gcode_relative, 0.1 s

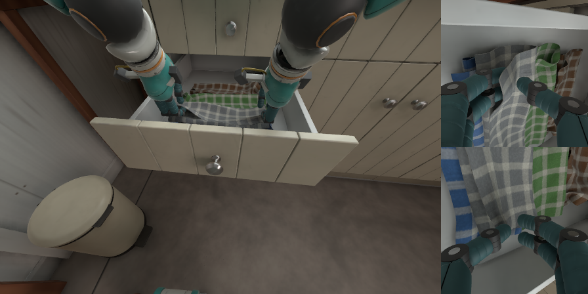R 508 -66 676, 51 0 -86, 86 2 51, 7, tips 0 -12 145, 12 12 146, -12 11 146. L 501 160 677, 52 0 -86, 86 0 52, 7, tips 0 11 145, 12 -14 146, -12 -12 146. Base. Head 7 49. Camera 172 9 894, 66 8 -75, 12 -99 0

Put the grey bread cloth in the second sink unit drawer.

T1 G91 G1 X-0.6 Y-0.2 Z-0.1 A-0.1 B0.2 C0.0 S22.1
T1 M100 (middle) 0.0 -1.1 -0.4
T2 G91 G1 X-0.8 Y0.2 Z0.7 A0.2 B0.2 C0.0 S23.1
